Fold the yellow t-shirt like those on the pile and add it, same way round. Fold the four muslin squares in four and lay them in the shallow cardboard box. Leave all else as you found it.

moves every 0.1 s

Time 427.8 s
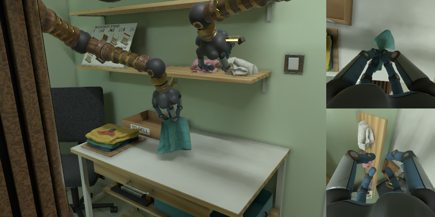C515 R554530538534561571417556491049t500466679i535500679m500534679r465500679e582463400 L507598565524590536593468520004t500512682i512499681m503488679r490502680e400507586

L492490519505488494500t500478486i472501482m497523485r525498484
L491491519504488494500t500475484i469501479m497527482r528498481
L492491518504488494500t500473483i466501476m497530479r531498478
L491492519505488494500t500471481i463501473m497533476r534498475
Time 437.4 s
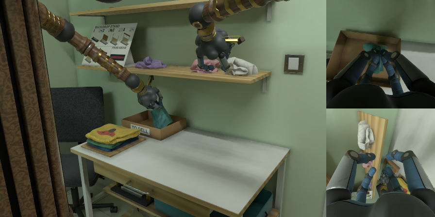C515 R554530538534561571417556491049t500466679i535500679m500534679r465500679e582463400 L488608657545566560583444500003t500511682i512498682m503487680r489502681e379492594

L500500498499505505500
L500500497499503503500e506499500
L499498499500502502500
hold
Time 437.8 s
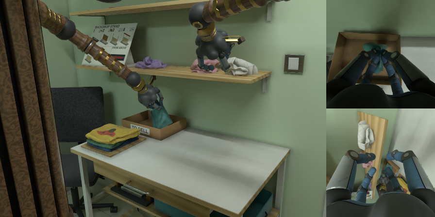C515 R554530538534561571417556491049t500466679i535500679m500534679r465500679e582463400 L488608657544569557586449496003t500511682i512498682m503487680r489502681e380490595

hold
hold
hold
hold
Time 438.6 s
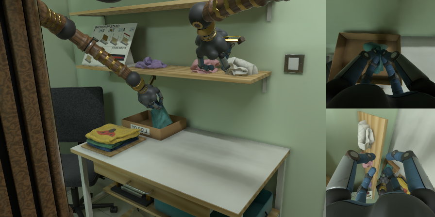C515 R554530538534561571417556491049t500466679i535500679m500534679r465500679e582463400 L488608657544569557586449496003t500511682i512498682m503487680r489502681e380490595

L490499506
L480499514
L470498522
L465498526
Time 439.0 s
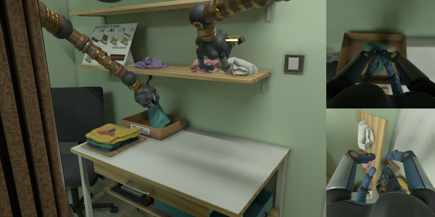C515 R554530538534561571417556491049t500466679i535500679m500534679r465500679e582463400 L480608662544569557586449496003t500511682i512498682m503487680r489502681e375489595

L466499526
L470499523
L474498520
L479498516
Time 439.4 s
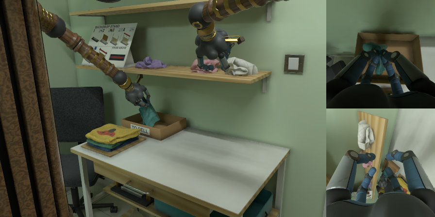C515 R554530538534561571417556491049t500466679i535500679m500534679r465500679e582463400 L467607673544569557586449496003t500511682i512498682m503487680r489502681e368488595

L482499513
L486499510
L489499508
L493499506501499501500
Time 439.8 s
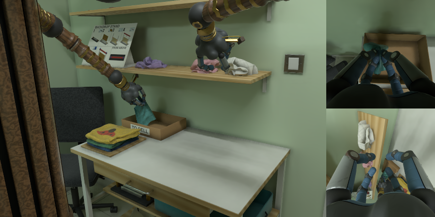C515 R554530538534561571417556491049t500466679i535500679m500534679r465500679e582463400 L460607678544569557586449496003t500511682i512498682m503487680r489502681e365487595

L497501502502499502500
L502504499502500504500e512505499
L507514495502500506500e517515497
L512523493503500507500e524526495
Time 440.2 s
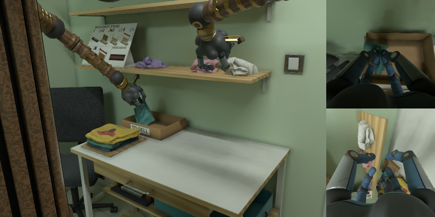C515 R554530538534561571417556491049t500466679i535500679m500534679r465500679e582463400 L461611679540570559589454495003t500511682i512498682m503487680r489502681e368490595

L514526490504499508500t500481489i475502485m497522487r522498486e526529493
L515523490504499508500e531523493
L516519488504499508500t500478487i471502482m497525484r526498483e531519492
L518516487504499509500t500481489i475502485m497522487r522498486e532519491
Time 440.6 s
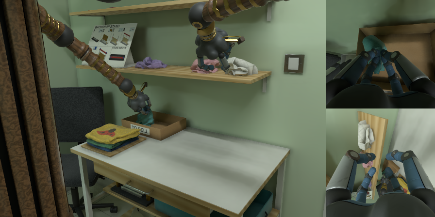C515 R554530538534561571417556491049t500466679i535500679m500534679r465500679e582463400 L468621675531571563594465493003t500511682i512498682m503488680r489502680e379500592

L519515486503499509500t500478487i472502482m497525484r526498483e535516490
L520514485503499509500t500481489i475502485m497522487r522498486
L519513485503499509500t500478487i472502482m497525484r526498483
L519513486503499508500t500476485i468502479m497528481r529498480
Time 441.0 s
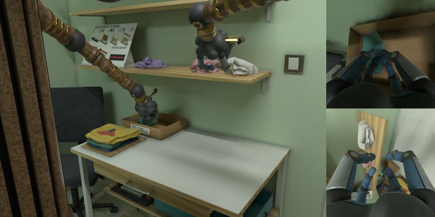C515 R554530538534561571417556492049t500466679i535500679m500534679r465500679e582463400 L476629669520572566598479493003t500511682i512498682m503488680r489502680e394505589

L519513486503498508500t500481490i476502486m497521488r521498487
L519513485503498508500t500480488i473502483m497523486r524498485
L517510487502499507500t500477486i470502480m497527483r527498482
L514509488502499506500t500478487i471502482m497525485r526498484
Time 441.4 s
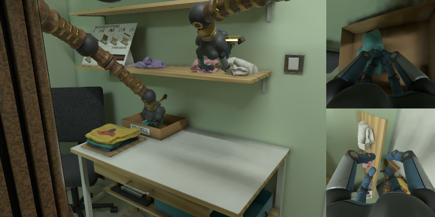C515 R554530538534561571417556492049t500466679i535500679m500534679r465500679e582463400 L485635664510572569599491494003t500510682i512498682m503488680r489502680e410511582

L510506491502499505500t500481489i475502485m497522487r522498486
L506504493501499503500t500482489i477502486m497520488r521498487
L502501497
hold
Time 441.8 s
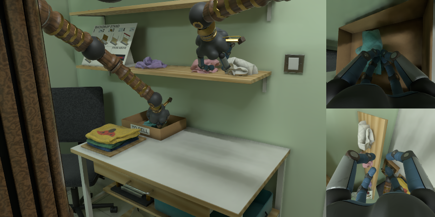C515 R554530538534561571417556492049t500466679i535500679m500534679r465500679e582463400 L488637661506571570600496496003t500511682i512498682m502487680r489502681e416514577

L499499500500500500500
L499499499t500482490
hold
hold
hold
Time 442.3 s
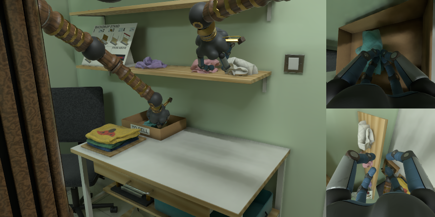C515 R554530538534561571417556492049t500466679i535500679m500534679r465500679e582463400 L488637661506571570600496496003t500511682i512498682m502488680r489502681e417514577

L497490501499500497500
L495480502498501494500
L493469503498502490500t500480489i475502485m498522487r523498486
L493463501497502488500t500478487i471502482m498525484r526498483
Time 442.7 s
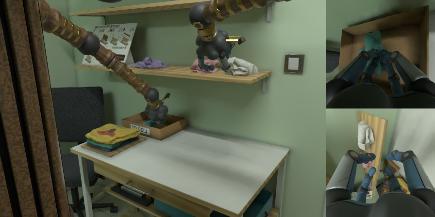C515 R555530538534561572417556491049t500466679i535500679m500534679r465500679e582463400 L488629662513571569599488494003t500511682i512498682m502488680r489502681e407507584

L493462500496502487500t500476485i468502479m498528481r529498480
L494466499495502486500t500474483i465502476m498531478r532498477
L494471498496502486500t500471481i462502472m498534475r535498474
L494477498496502486500t500469479i459502469m498537472r538498471
